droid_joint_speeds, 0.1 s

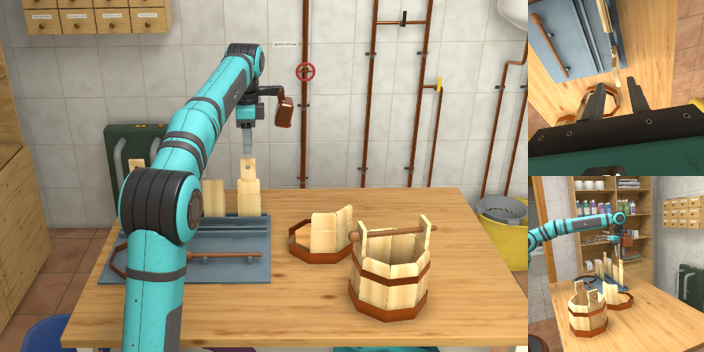R joints 9 19 66 0 95 78, 830 -119 235, 0 -1 -100, 100 6 0, 35. Camera -486 -275 829, 89 8 -46, 8 -100 -2

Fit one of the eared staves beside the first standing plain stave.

[0.00, 0.00, 0.01, 0.00, -0.01, 0.00, 0.68]
